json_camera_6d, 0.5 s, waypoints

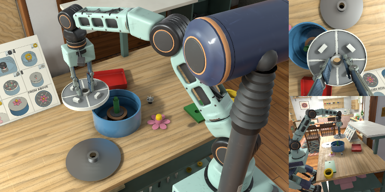R -218 -30 1215, 2 77 64, -85 35 -39, 34. Camera 932, -1 -76 -64
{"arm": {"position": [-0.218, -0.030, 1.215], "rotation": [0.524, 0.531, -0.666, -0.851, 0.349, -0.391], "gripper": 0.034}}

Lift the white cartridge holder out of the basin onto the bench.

{"arm": {"position": [-0.309, 0.017, 1.248], "rotation": [0.525, 0.537, -0.661, -0.851, 0.345, -0.395], "gripper": 0.001}}
